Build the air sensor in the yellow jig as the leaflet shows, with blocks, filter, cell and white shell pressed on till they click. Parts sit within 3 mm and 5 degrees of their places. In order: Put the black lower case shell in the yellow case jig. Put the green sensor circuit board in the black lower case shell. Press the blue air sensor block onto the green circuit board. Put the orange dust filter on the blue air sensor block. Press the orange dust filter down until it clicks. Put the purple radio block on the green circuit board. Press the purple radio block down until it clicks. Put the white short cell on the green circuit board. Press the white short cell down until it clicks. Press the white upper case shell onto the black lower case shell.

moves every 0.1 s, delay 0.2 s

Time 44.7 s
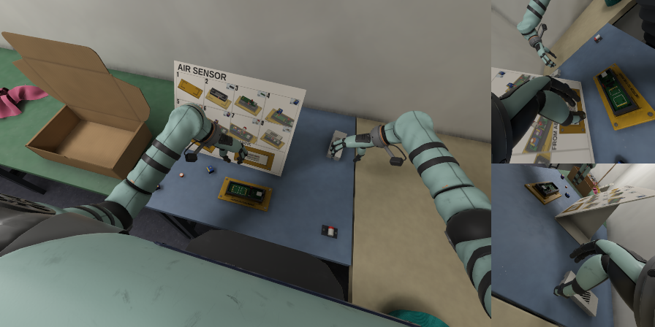C559 R583651346500600500408500539059t513504605i520576606m505576605e600593269 L487643339503600500401503487018t513476604i520445606m506445605e425617279 E516559

L481498502501489501500e496501490
Le500501498
L501499500500500501500
hold
L500498499
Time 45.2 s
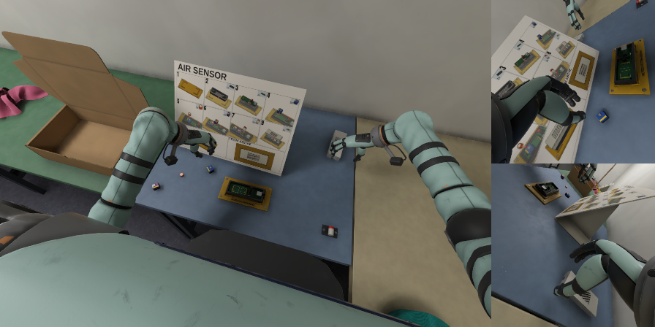C559 R583651346500600500408500539059t513504605i520576606m505576605e600593269 L468642344501600500414501450018t513476604i520445606m506445605e420619270 E516559

L500503498t500506500i500495499m500495500
L501511498501501500500t500508500i500493499m500492500
L501516498
L501518498i500496500
L500515499
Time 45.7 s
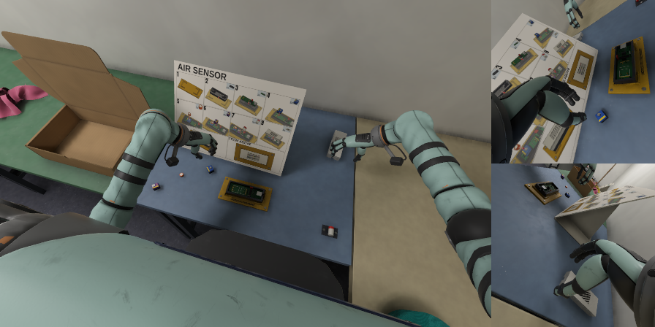C559 R583651346500600500408500539059t513504605i520576606m505576605e600593269 L469645344500600500413500450027t513480605i520441605m506441605e421619269 E516559

L500509499
L500504499
hold
hold
hold
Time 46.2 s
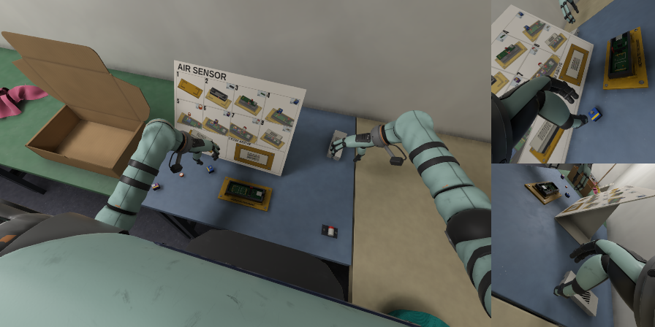C559 R583651346500600500408500539059t513504605i520576606m505576605e600593269 L469652343500600500413500451034t513484604i520437605m506437605e422620267 E516559

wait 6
L500507499
L500516499500499500500e508502496
L500523498e510503495
L500525498e508503496
L500519499500500500500
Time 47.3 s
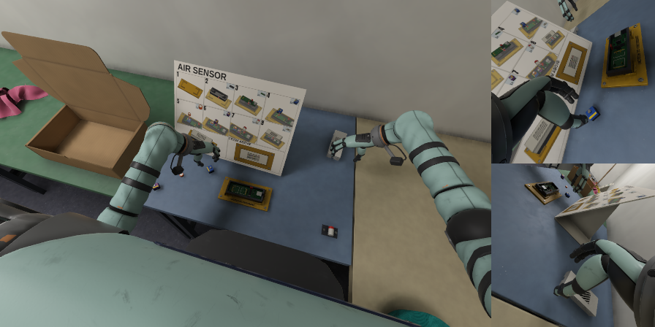C559 R583651346500600500408500539059t513504605i520576606m505576605e600593269 L469656343500600500413500450034t513484604i520437605m506437605e424621266 E516559

L500511499
L500505499
L500502499
L500500499
hold
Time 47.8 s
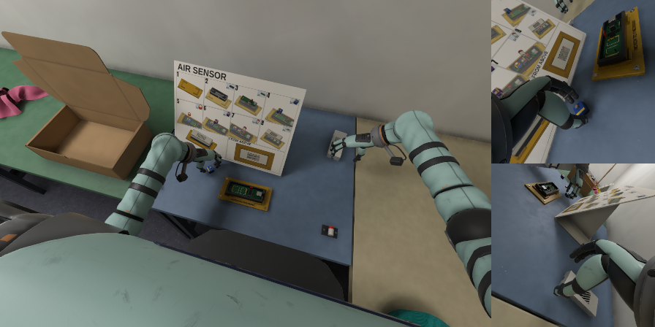C559 R583651346500600500408500539059t513504605i520576606m505576605e600593269 L469665343500600500413500450034t513484604i520437605m506437605e426621265 E516559

L499499499
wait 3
Lt500494500i500504500m500505500
hold
Lt500494500i500504500m500505500
Lt500495500i500504500m500505500
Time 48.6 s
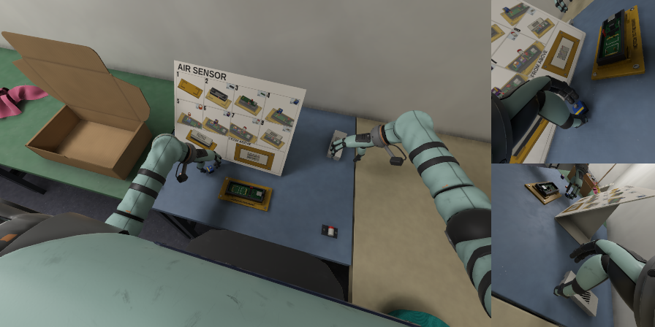C559 R583651346500600500408500539059t513504605i520576606m505576605e600593269 L469666343500600500413500450029t513481605i520439605m506440605e426621264 E516559

Lt500496500i500504500m500505500
Lt500496500i500504500m500505500
Lt500501500i500504500m499500500
Lt500501500i500504500
Lt500495499i500501500m500503499
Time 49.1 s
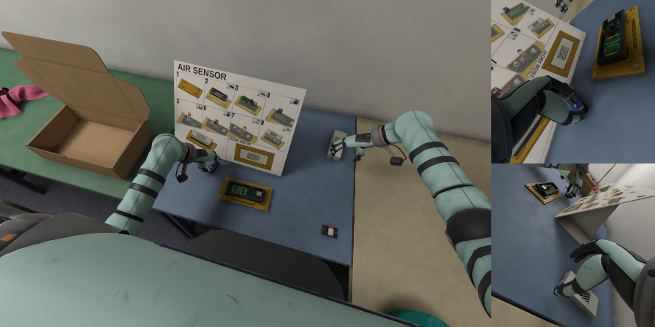C559 R583651346500600500408500539059t513504605i520576606m505576605e600593269 L469666343500600500413500450018t513476605i520445605m506446605e426621265 E516559

L500499499t501485496i499503499m500507498
Lt502479493i499506498m500510497
Lt502479492i499508497m499510496
Lt502480493i499509497m499511496
hold
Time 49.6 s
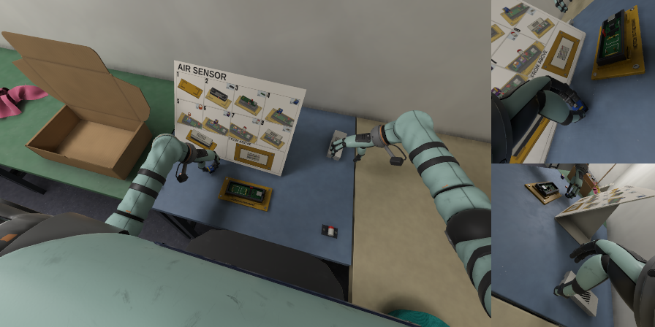C559 R583651346500600500408500539059t513504605i520576606m505576605e600593269 L469666343500600500413500450015t513474604i520446605m506446605e426621265 E516559

hold
hold
L500492499
L500484499
L503475496
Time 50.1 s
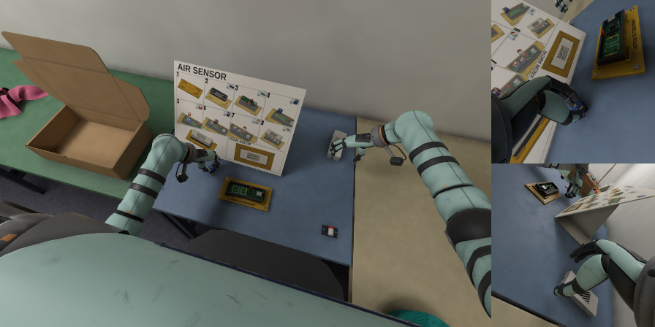C559 R583651346500600500408500539059t513504605i520576606m505576605e600593269 L469666343500600500413500450015t513473604i520446605m505447606e426621265 E516559

L507469493500503500500
L513475487500513500500e496497508
L520485482500523500500e497497511
L525493478499527500500e498497513
L527498475499528500500e501498513
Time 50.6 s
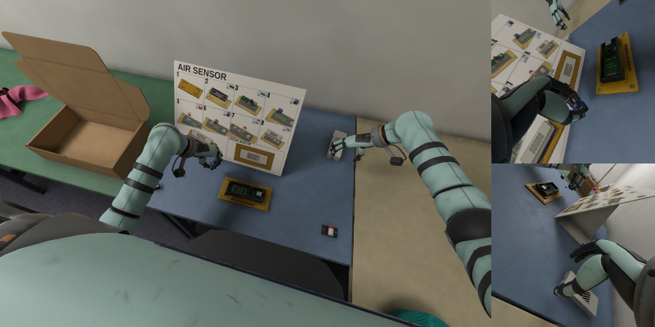C559 R583651346500600500408500539059t513504605i520576606m505576605e600593269 L473654339499600500408500462015t513473604i520446605m505447606e423621266 E516559

L527499475500529499500e503498513
L527499475500528499500e505498514
L523502479499524499500e507499513
L518505483499520500500e508499511
L511507489500512500500e507500505
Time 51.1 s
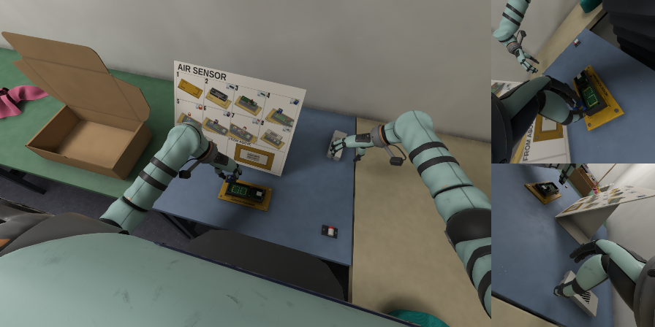C559 R583651346500600500408500539059t513504605i520576606m505576605e600593269 L488653326499600501401499513015t513473604i520446605m505447606e424619272 E516559

L505508494e506502499
L501506498
L499503499
L499501499
hold
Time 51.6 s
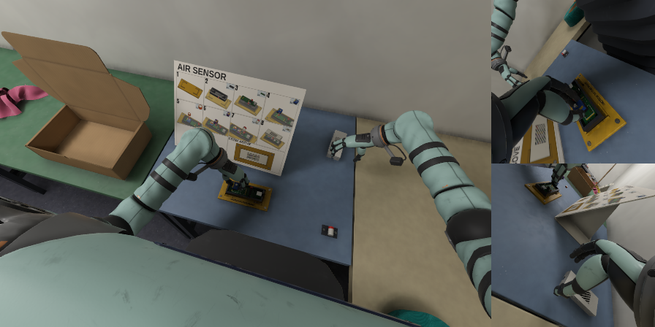C559 R583651346500600500408500539059t513504605i520576606m505576605e600593269 L492657323500600500404500528015t513473604i520446605m505447606e427620274 E516559

Lt501481493m500511495
hold
hold
hold
hold
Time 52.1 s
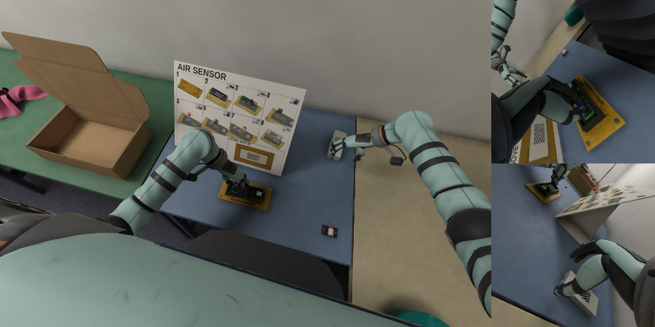C559 R583651346500600500408500539059t513504605i520576606m505576605e600593269 L492657322500600500404500527015t513474604i520446605m505447605e427620274 E516559

L500500499500501500500
L500502499500503500500
L499503500500503499500
L499503500500503499500
L499503499
L500503499
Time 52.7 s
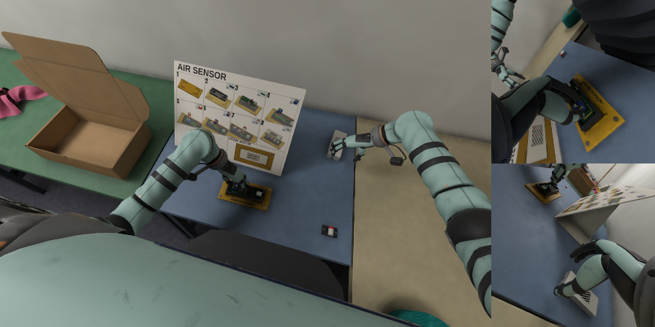C559 R583651346500600500408500539059t513504605i520576606m505576605e600593269 L492659323500600500405500531015t513474604i520446605m505447605e427620275 E516559

L500503499
L500502499
L500502499
hold
L499501499
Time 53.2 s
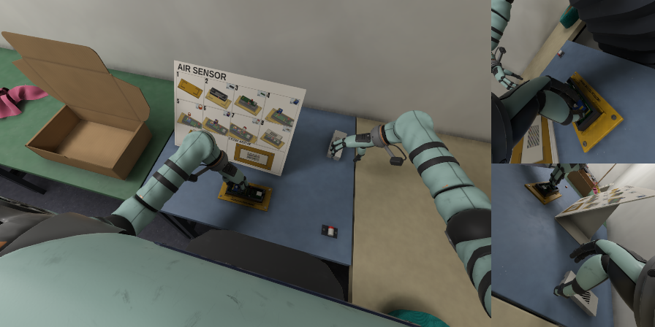C559 R583651346500600500408500539059t513504605i520576606m505576605e600593269 L492661323500600500405500532015t513474604i520446605m505447605e428620274 E516559

hold
hold
hold
L499502500t502473488i498513495m499515492
L499503499t502471487i498514495m499516492
L499504499
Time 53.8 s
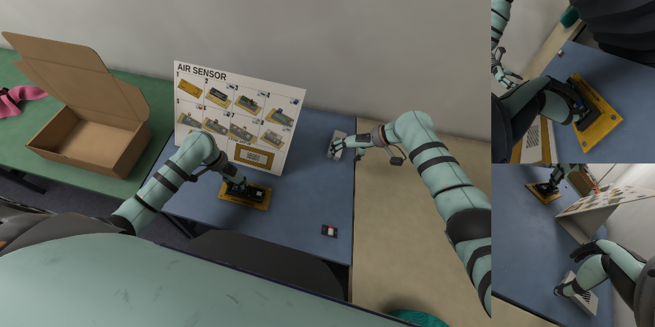C559 R583651346500600500408500539059t513504605i520576606m505576605e600593269 L492662323501600500405501532014t513474604i520446605m505447605e428620274 E516559

L499506500t503470486
hold
L499506499
hold
L499504499
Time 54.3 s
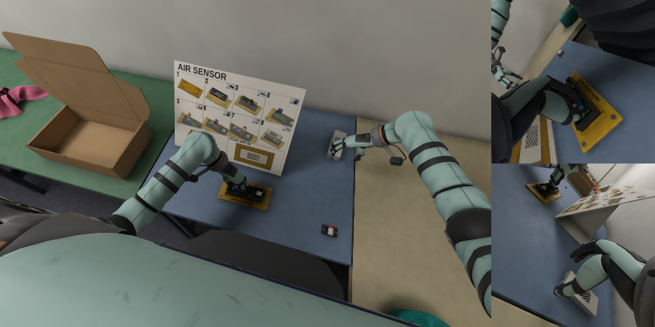C559 R583651346500600500408500539059t513504605i520576606m505576605e600593269 L492662323501600500405501532014t513474604i520447605m505448604e428620275 E516559

L499501499
L499499499
L499499499
L499499499
hold
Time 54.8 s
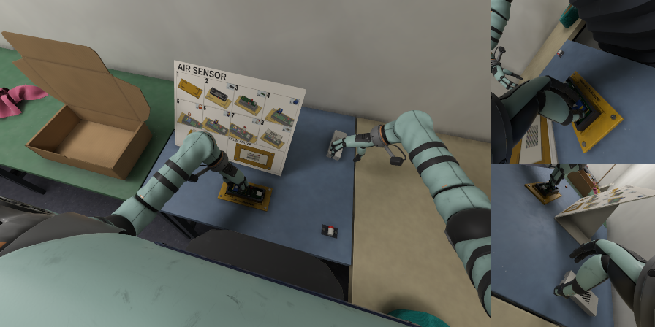C559 R583651346500600500408500539059t513504605i520576606m505576605e600593269 L492662323501600500405500532014t513474604i520447605m505448605e428620275 E516559

hold
Lt501484494i499507498m499508497
Lt501500500i500501500m500501500
Lt500501500i500499500m500499500
Lt500501500i500498500m500499500
Lt500501500i500498500m500498500
Lt500502500i500497500m500497500
Lt500506500i500495500m500495500
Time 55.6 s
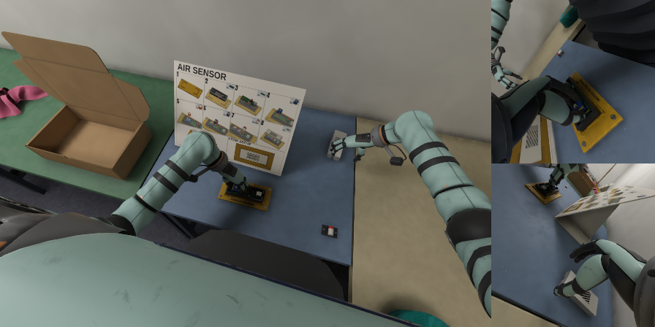C559 R583651346500600500408500539059t513504605i520576606m505576605e600593269 L492662323500600500405500532019t513476605i520445605m505446605e428620274 E516559

Li500496500
Lt500507500i500499500m500498500
Lt499507500
L499497500
L498494500
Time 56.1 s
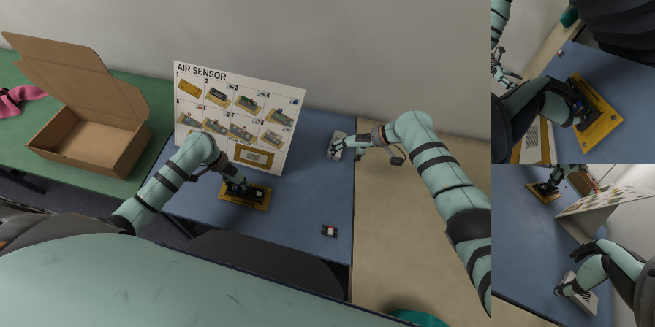C559 R583651346500600500408500539059t513504605i520576606m505576605e600593269 L492662323500600500405500532025t513478604i520440605m505441605e428620274 E516559

L498490499t499506501
L499486499e499499502
L500484499t500499500
L500484499t501496500
L500486499
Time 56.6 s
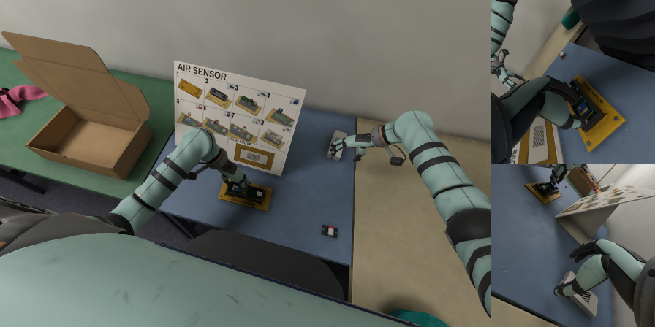C559 R583651346500600500408500539059t513504605i520576606m505576605e600593269 L492657322500600500405500532031t512485605i520441605m505441605e427619275 E516559

L500490499
L500494499
hold
hold
hold
